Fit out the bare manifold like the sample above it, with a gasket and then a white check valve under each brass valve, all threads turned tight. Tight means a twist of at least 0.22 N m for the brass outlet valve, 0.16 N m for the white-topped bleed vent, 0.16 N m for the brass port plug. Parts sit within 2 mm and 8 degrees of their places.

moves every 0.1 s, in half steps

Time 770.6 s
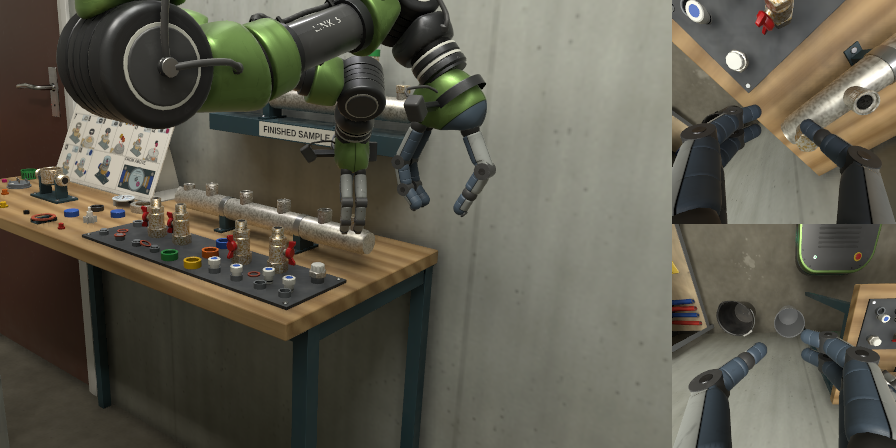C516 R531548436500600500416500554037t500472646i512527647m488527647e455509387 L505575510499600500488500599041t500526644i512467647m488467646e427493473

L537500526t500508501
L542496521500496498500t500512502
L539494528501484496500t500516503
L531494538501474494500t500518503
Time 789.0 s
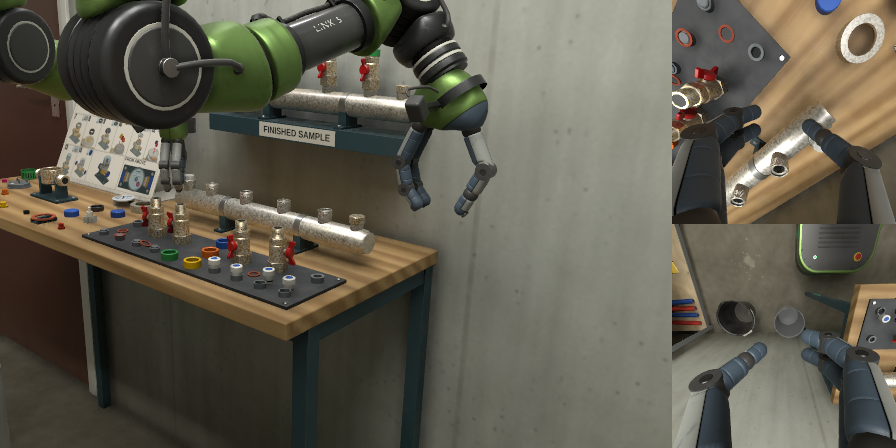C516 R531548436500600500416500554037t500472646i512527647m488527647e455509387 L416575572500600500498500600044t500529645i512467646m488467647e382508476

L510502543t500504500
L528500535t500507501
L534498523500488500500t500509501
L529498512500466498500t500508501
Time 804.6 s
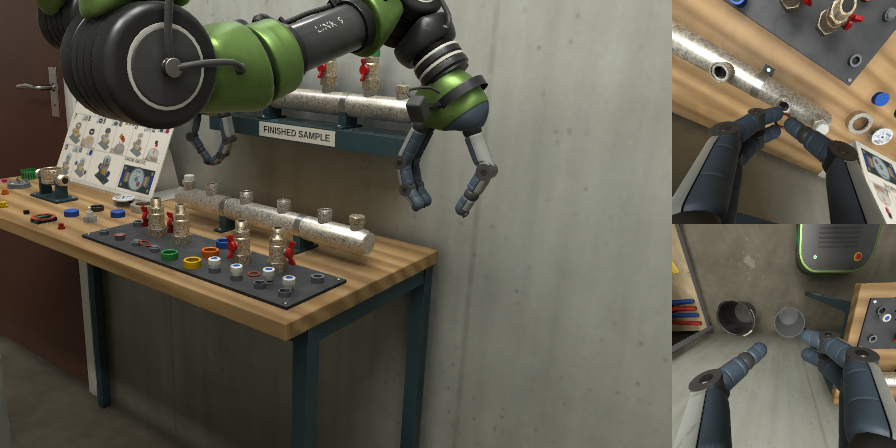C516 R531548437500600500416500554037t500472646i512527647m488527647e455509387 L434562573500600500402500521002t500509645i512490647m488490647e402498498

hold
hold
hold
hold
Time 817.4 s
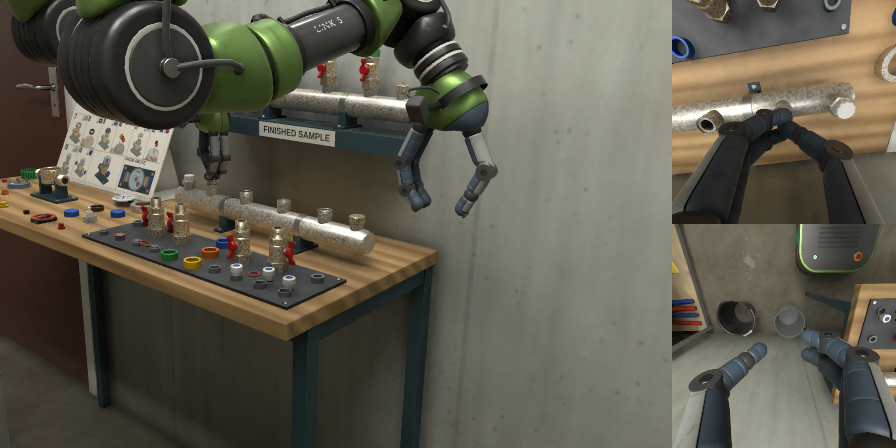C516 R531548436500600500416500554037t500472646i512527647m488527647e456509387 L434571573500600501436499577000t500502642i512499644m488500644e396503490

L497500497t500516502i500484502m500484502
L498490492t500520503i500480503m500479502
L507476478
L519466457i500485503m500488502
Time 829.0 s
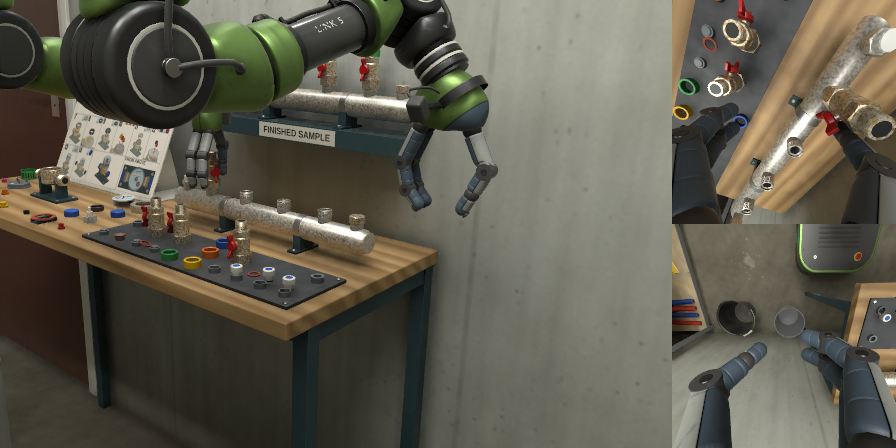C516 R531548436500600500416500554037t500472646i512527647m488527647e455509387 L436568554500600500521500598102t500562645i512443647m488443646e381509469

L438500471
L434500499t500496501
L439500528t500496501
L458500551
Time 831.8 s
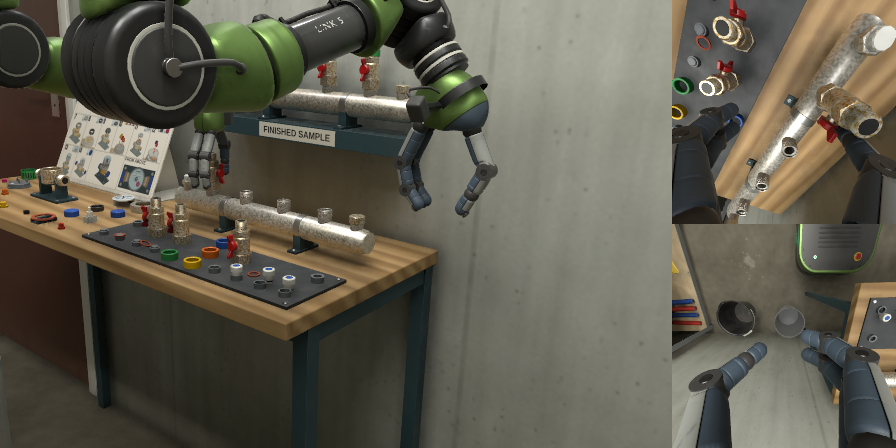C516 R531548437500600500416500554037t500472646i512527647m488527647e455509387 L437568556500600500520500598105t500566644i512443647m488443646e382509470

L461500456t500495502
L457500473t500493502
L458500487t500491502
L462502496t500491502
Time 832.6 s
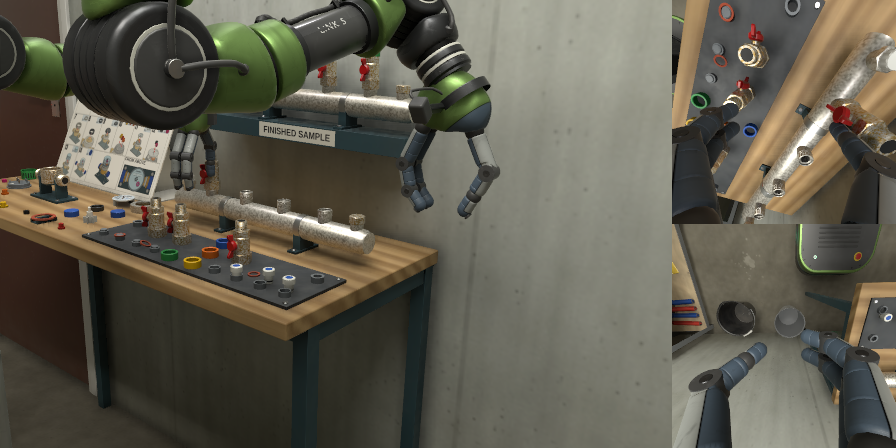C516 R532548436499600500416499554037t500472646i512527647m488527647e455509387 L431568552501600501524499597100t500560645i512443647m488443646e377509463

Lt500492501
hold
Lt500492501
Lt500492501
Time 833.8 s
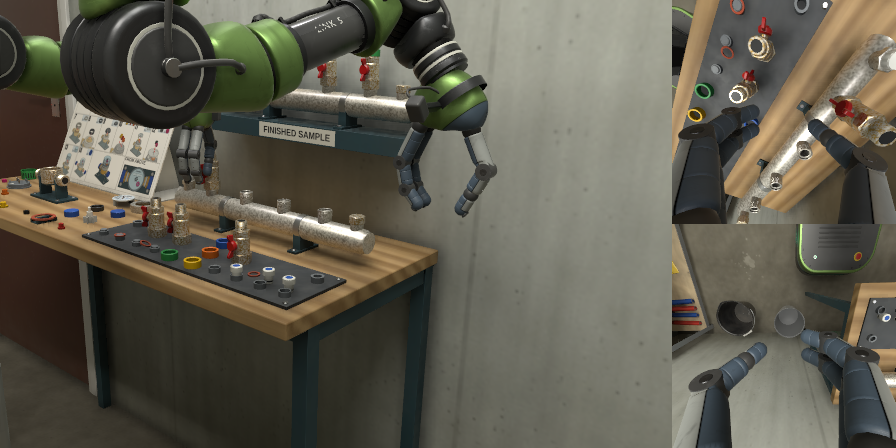C516 R531548437499600500416500554037t500472646i512527647m488527647e455509387 L432565550500600500516500599050t500534645i512467647m488467647e377509464

L444484451500456500500t500488500i500512500m500512500
L427500449500444500500t500488500i500512500m500512500
L420512455500440500500t500497499i500503499m500502499
L416522464500438500500t500488496i500509497m500509497
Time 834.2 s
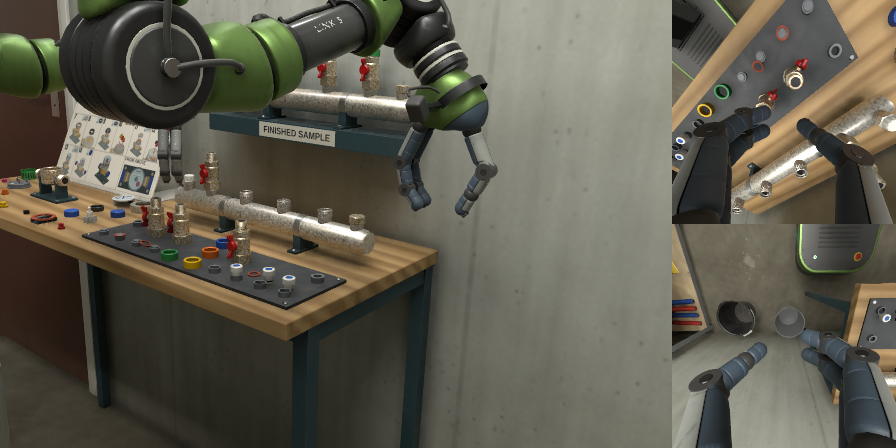C516 R531548436500600500416500554037t500472646i512527647m488527647e456509387 L421565542500600500484500599028t500523645i512478646m488477646e371509456

L416530472500438500500t500498500i500501500m500501500
L417534478500438500500t500489497i500509498m500509498
L416536482498440502500t500502502i500499502m500499502
L418540484498440502500t500496499i500503499m500503499
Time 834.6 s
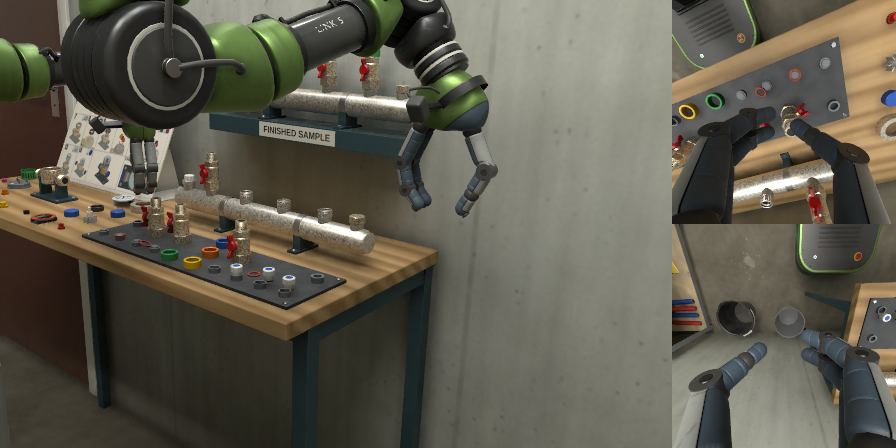C516 R531548437499600500416500554037t500472646i512527647m488527647e456509387 L406571538500600500450500586017t500516644i512482646m488482646e368509451

L425544486500444502500t500488495i500510497m500510497
L444548488500460500500t500503502i500499501m500500501
L465546492500478500500t500506503i500497502m500497502
L485532495
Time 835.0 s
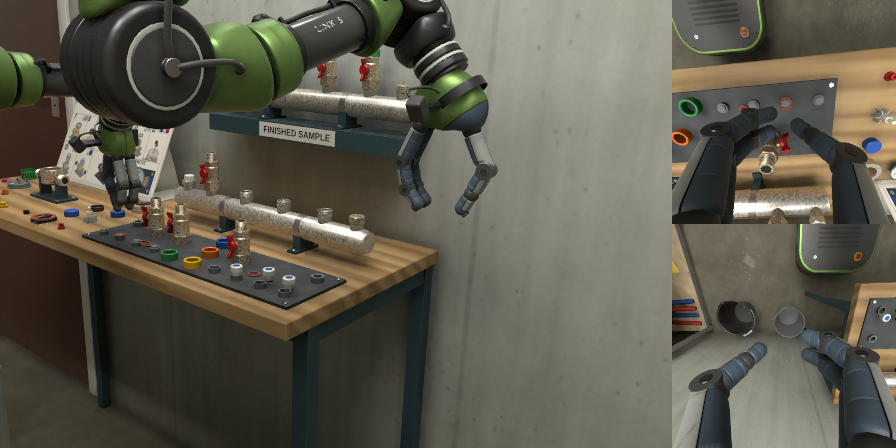C516 R531548437500600500416500554037t500472646i512527647m488527647e456509387 L397579537500600500432501573016t500517645i512483646m488483646e369508449

hold
hold
Lt500501500
hold
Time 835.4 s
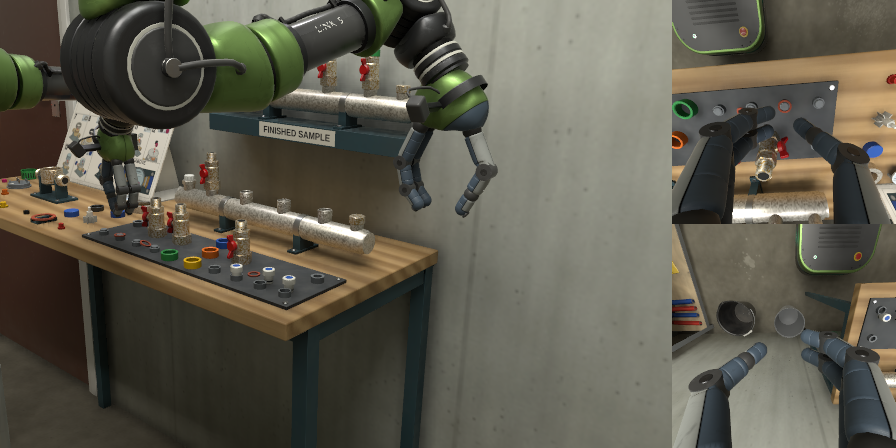C516 R531548437500600500416500554037t500472646i512527647m488527647e456509387 L397580537500600500431500573020t500519646i512482647m488482647e369508449

hold
L498514498
L498530498
L498542498
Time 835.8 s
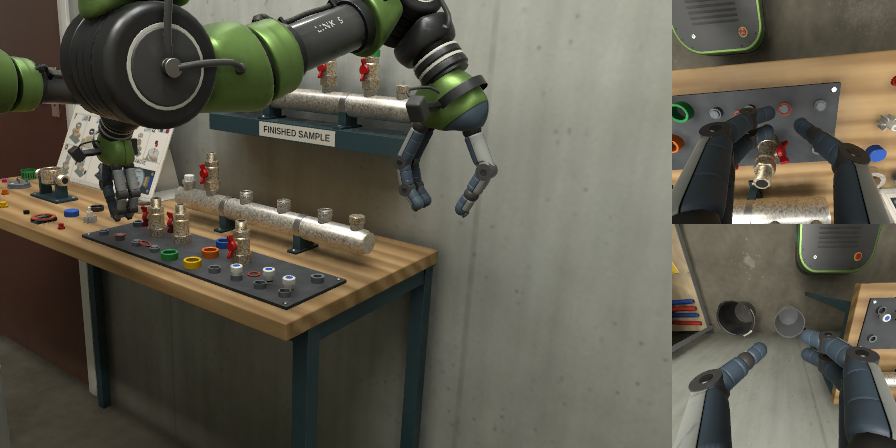C516 R531548437500600500416500554037t500472646i512527647m488527647e456509387 L397583537500600500431500573020t500520646i512482647m488482647e369508449

L500544498
L500540498
L500536498
hold
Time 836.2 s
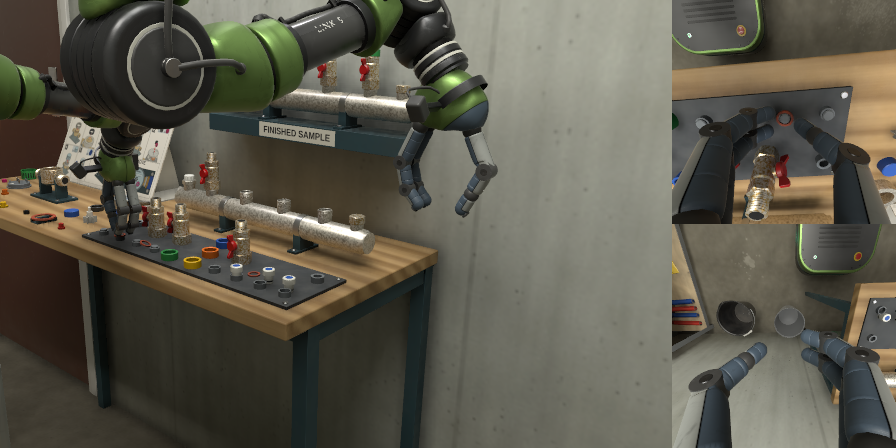C516 R531548437500600500416500554037t500472646i512527647m488527647e456509387 L397590536500600500431500573020t500520646i512482647m488482647e370509451

L498512498
hold
hold
L500498498
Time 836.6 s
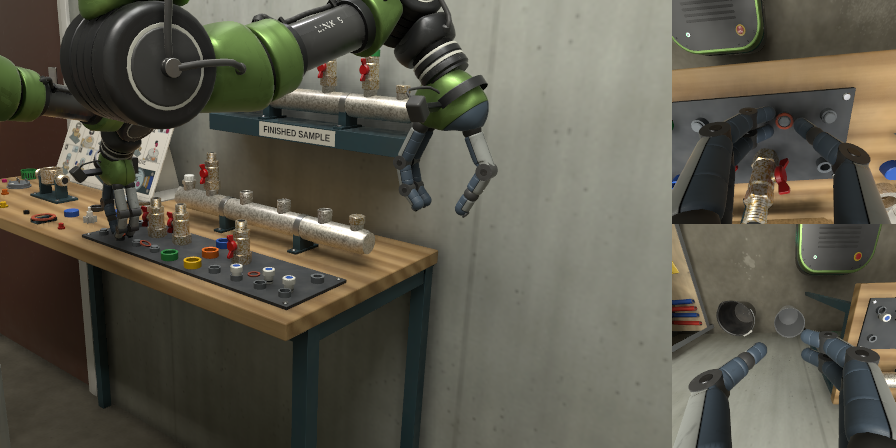C516 R531548437500600500416500554037t500472646i512527647m488527647e456509387 L397591537500600500431500573020t500520646i512482647m488482647e370509451

hold
Lt500495500i500505500m500505500
hold
Lt500495500i500505500m500505500
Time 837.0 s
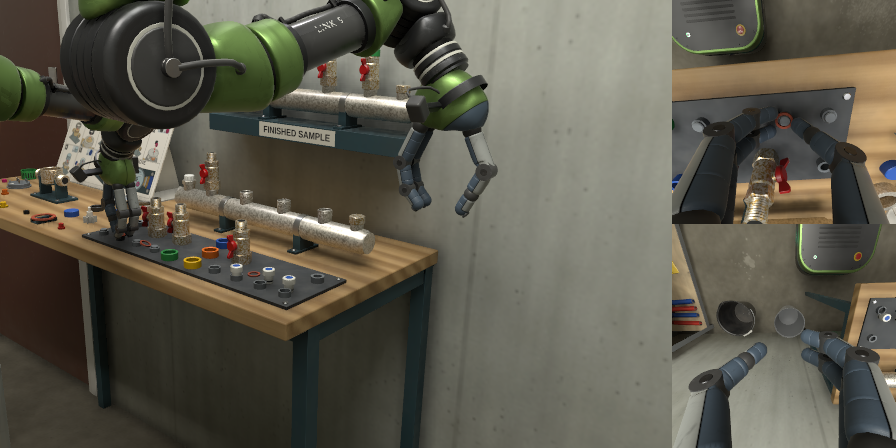C516 R531548437500600500416500554037t500472646i512527647m488527647e456509387 L397591536500600500431500573013t500516646i512486647m488485647e370509451

Lt500495500i500505500m500505500
Lt500495500i500505500m500505500
Lt500500499i500505500m500505500
Lt500501500i500505500m500505500
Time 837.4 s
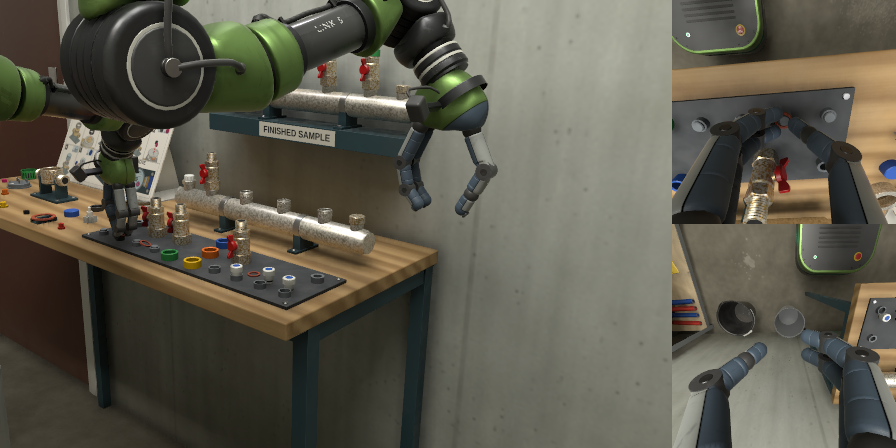C516 R531548437500600500416500554037t500472646i512527647m488527647e456509387 L397591537500600500431500573006t500514646i512490647m488490647e370509451

Li500506500m500505500
Lt500498499i500501499m500501499
Lt500493498i500503498m500503498
Lt500492498i500504498m500504498
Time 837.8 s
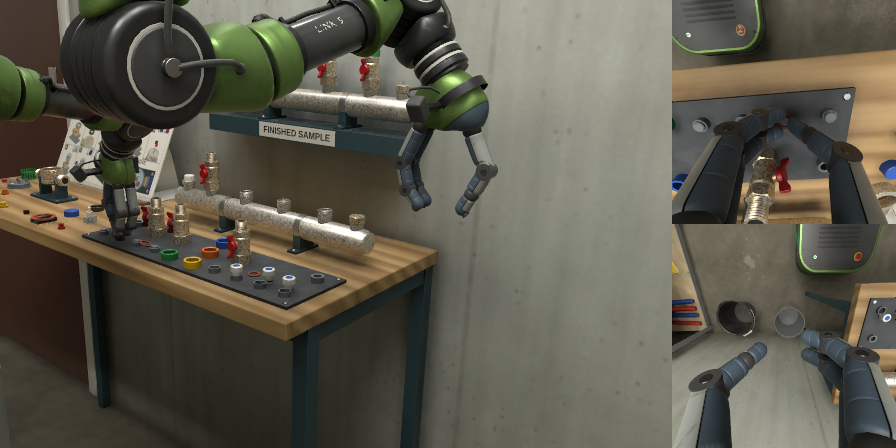C516 R531548436500600500416500554037t500472646i512527647m488527647e456509387 L397591536500600500431500573002t500512645i512493646m488493646e370509451

Lt500495499i500503499m500503499
L498486498t500496499i500502499
L500460498i500503499
L502432500
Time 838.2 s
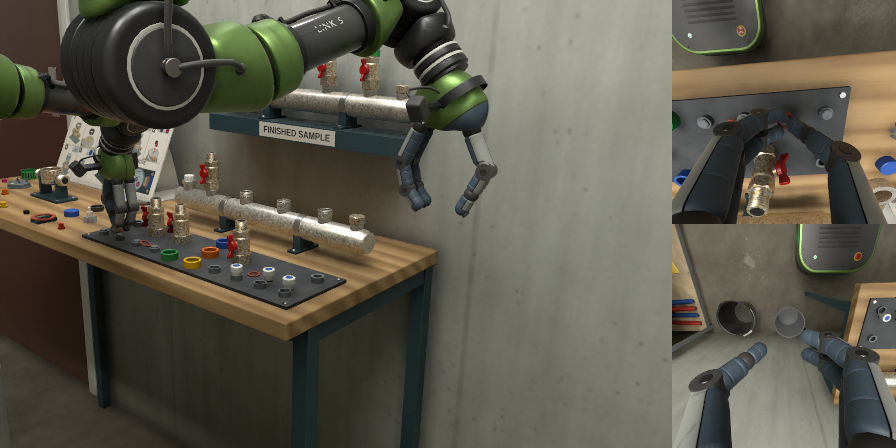C516 R531548437500600500416500554037t500472646i512527647m488527647e456509387 L397587536500600500431500573001t500512645i512493646m488494646e370509451

L507414503i500503499
L520408508
L544412514
L571426525
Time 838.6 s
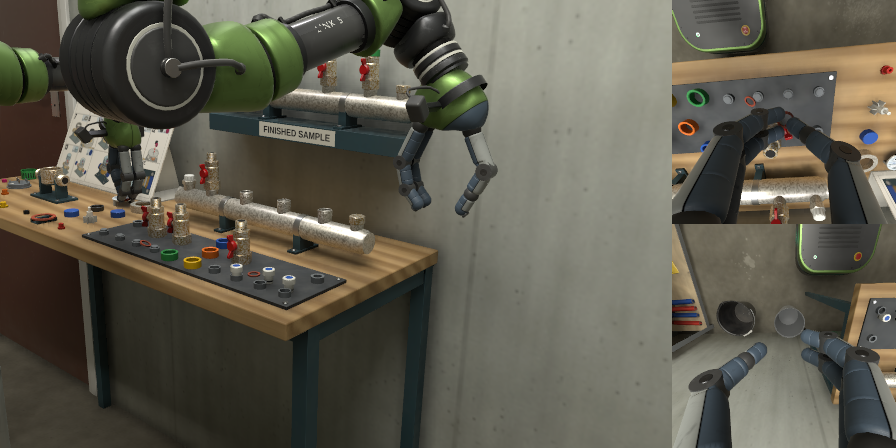C516 R531548436500600500416500554037t500472646i512527647m488527647e456509387 L402572538500600500432500573001t500511645i512493647m488494646e369509451

L596444535
L614462542500498500500
L625474545
L630480546
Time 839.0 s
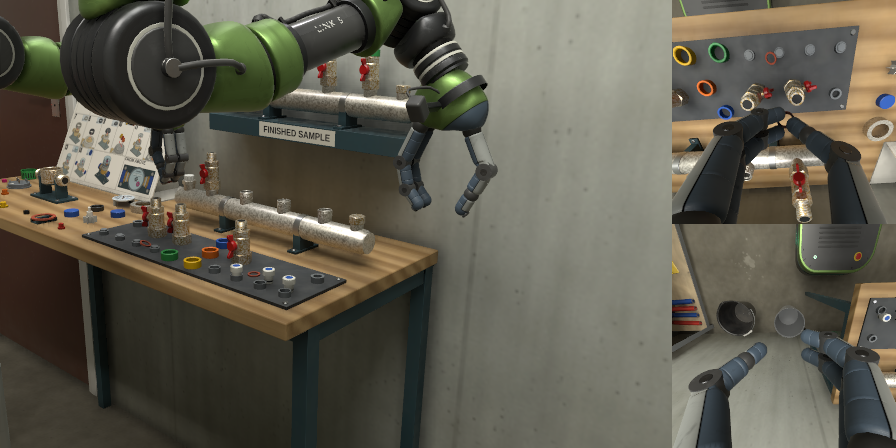C516 R531548437500600500416500554037t500472646i512527647m488527647e456509387 L421566546500600500431500572001t500511645i512493647m488494646e377509464

L630482546
L627482545
L627482545
L614482542
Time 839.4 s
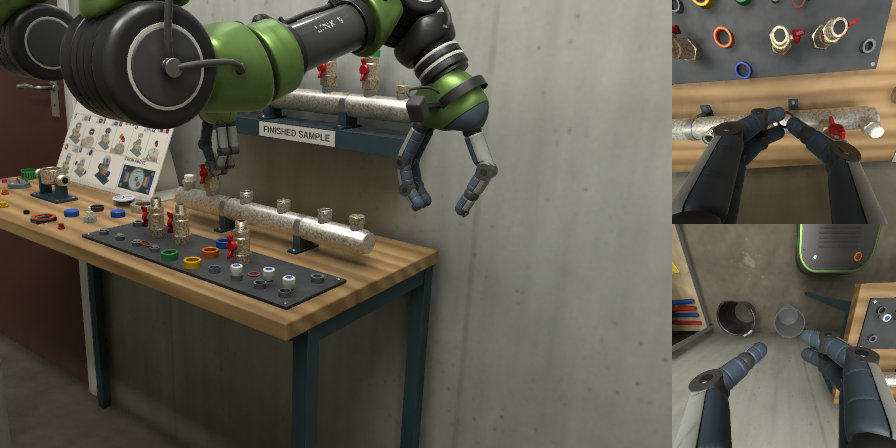C516 R531548437500600500416500554037t500472646i512527647m488527647e456509387 L444563554500600500431500572001t500511645i512493647m488494646e392506478

L594486534
L563490523
hold
L509496502
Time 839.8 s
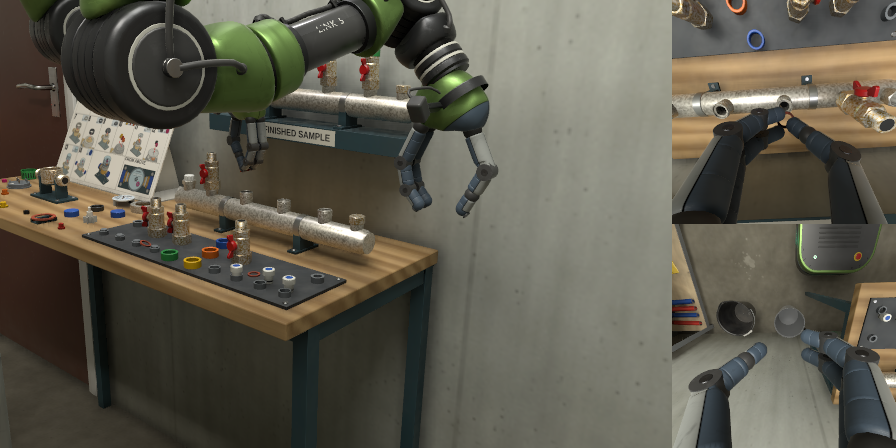C516 R531548437499600500416500554037t500472646i512527647m488527647e455509387 L454562558500600500431500572001t500511645i512493647m488494646e402502486

hold
hold
hold
L500516500
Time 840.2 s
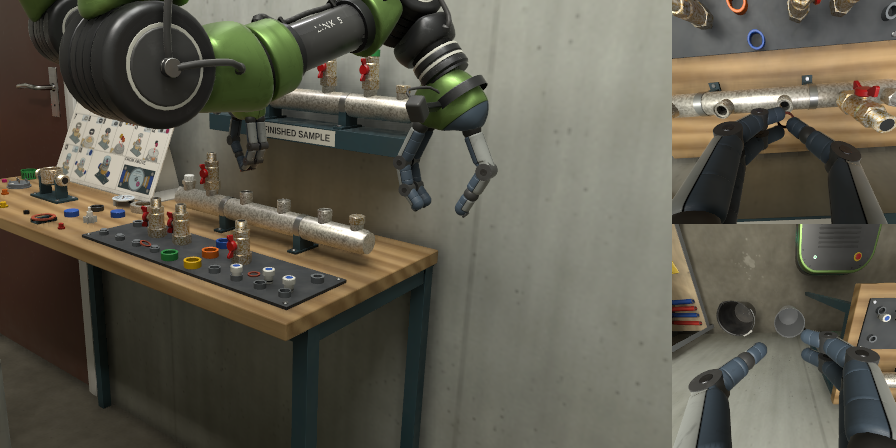C516 R531548436500600500416500554037t500472646i512527647m488527647e455509387 L454561557500600500431500572001t500511645i512493647m488494646e403502486

L500534500
L500546500
L500546498
L500538498
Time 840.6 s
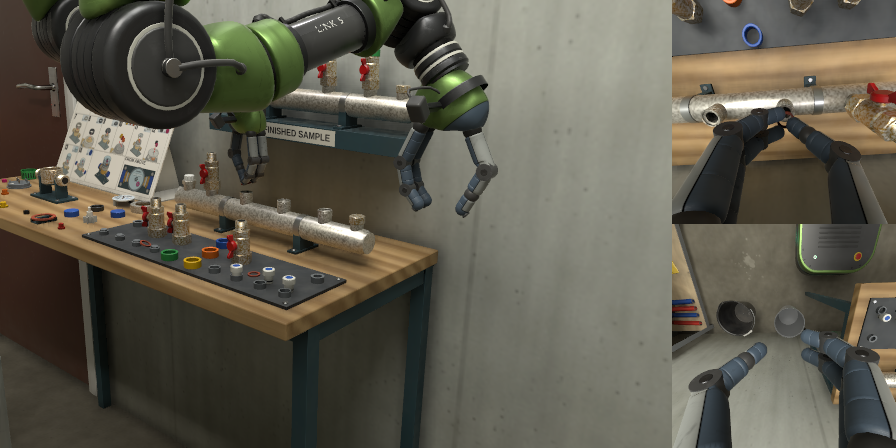C516 R531548437500600500416500554037t500472646i512527647m488527647e455509387 L455569558500600500431500572001t500511645i512493647m488494646e403502487

L500530498
L498518498
hold
hold
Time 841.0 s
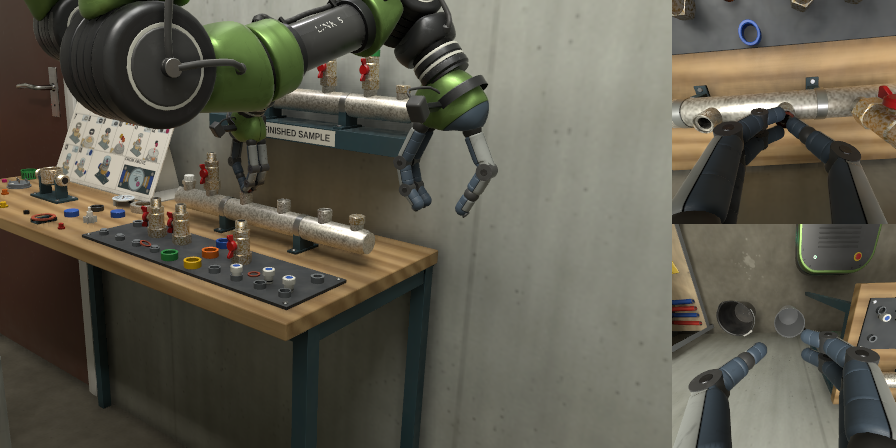C516 R531548436500600500416500554037t500472646i512527647m488527647e455509387 L455572558500600500431500572001t500511645i512493647m488494646e404501487

hold
Lt500498499i500502499m500500499
L498498498t500501499i500497499m500496500
Lt500505500i500493500m500491501
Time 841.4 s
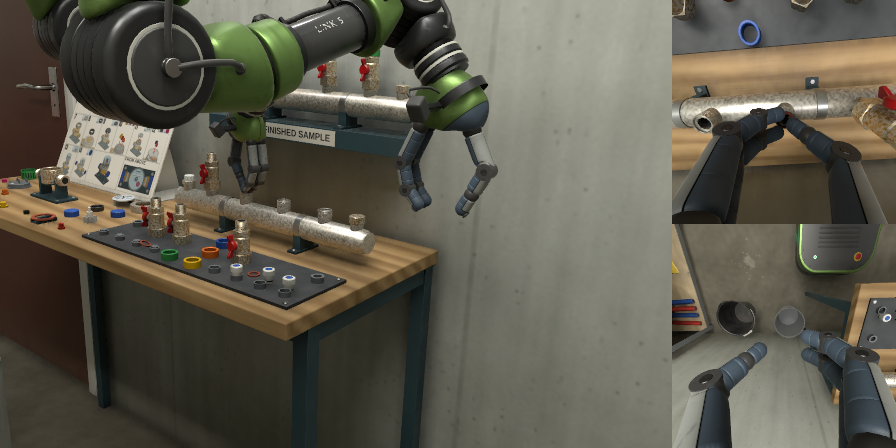C516 R531548436499600500416500554037t500472646i512527647m488527647e455509387 L454572558500600500431500572002t500511645i512492646m488492646e404501487

L499492496t500506500i500491500m500490501
L501478485t500505501
L501462467500502500500
L503468434500506500500
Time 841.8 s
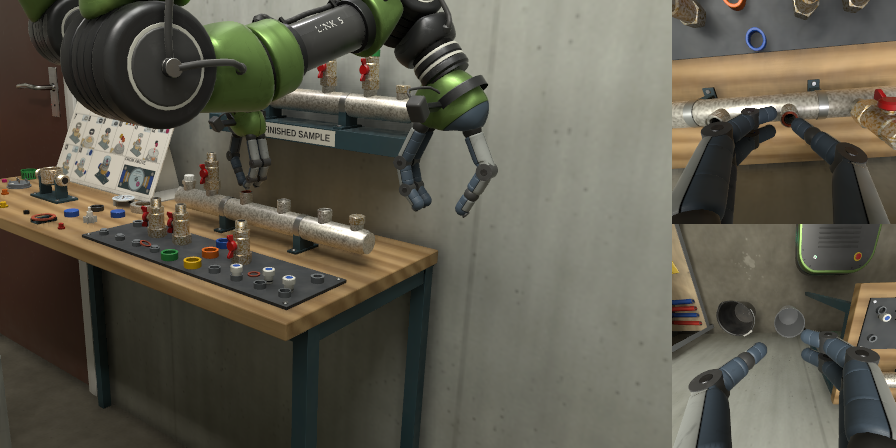C516 R531548437499600500416500554037t500472646i512527647m488527647e455509387 L455568554500600500431500573016t500517646i512484646m488484646e403502486

L506482400500508500500
L507496377500510500500
L509500369500512500500
L509502369500512500500
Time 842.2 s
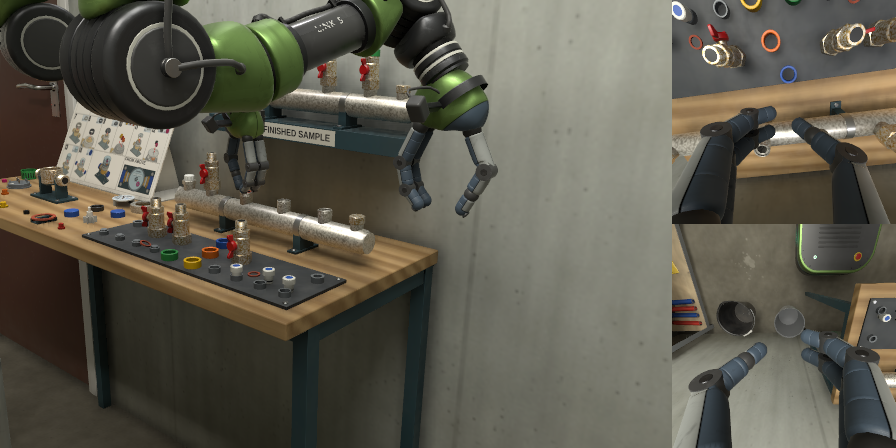C516 R531548436500600500416500554037t500472646i512527647m488527647e455509387 L456567534500600501436499577016t500517646i512483646m488484646e396506475

L509502369498512500500
L507502371498512500500
L507502371498512500500
L507504369498512500500
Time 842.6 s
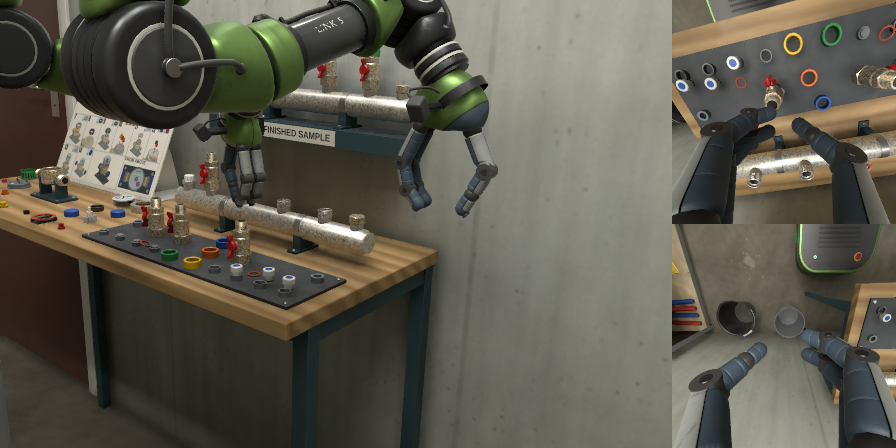C516 R531548436499600500416500554037t500472646i512527647m488527647e456509387 L458568512500600501442499581016t500517646i512483646m488484646e389508467

L507508371498512498500
L506528384498512498500
L506548402498510498500
L502560436498506500500
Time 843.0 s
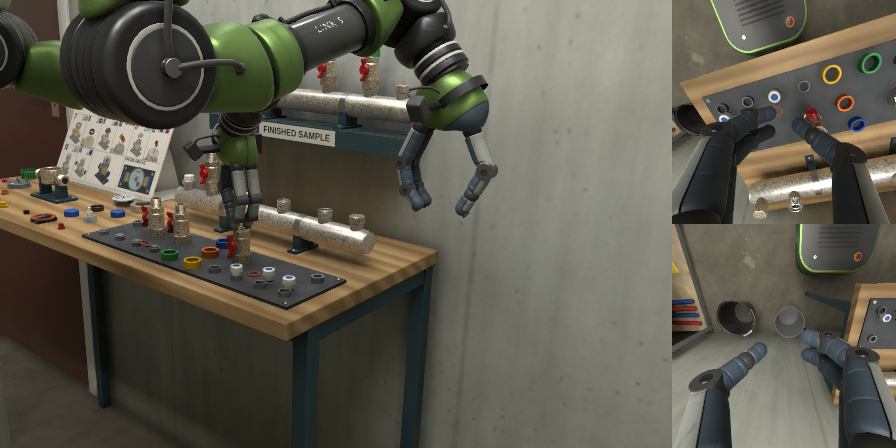C516 R531548436500600500416500554037t500472646i512527647m488527647e456509387 L459573492500600501447499585016t500517646i512483646m488484646e384509463

L500558465
L501538487
L499518494
hold
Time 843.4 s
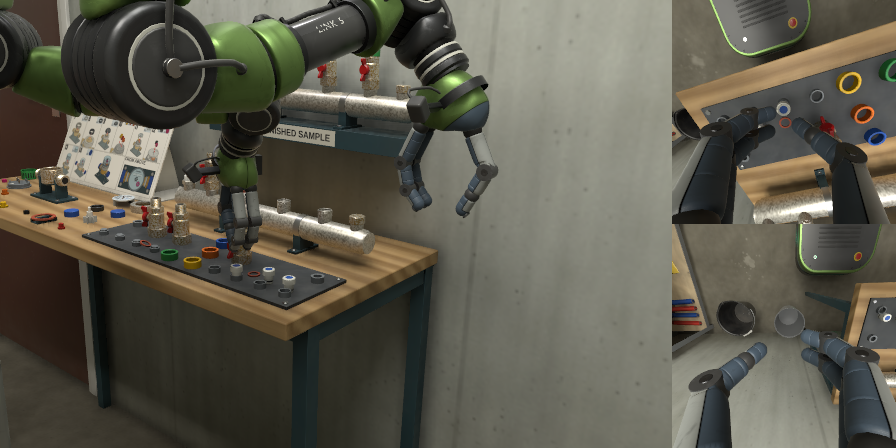C516 R531548437499600500416500554037t500472646i512527647m488527647e456509387 L460579490500600500448500585016t500517646i512483646m488484646e385509463

L498500498
hold
hold
hold
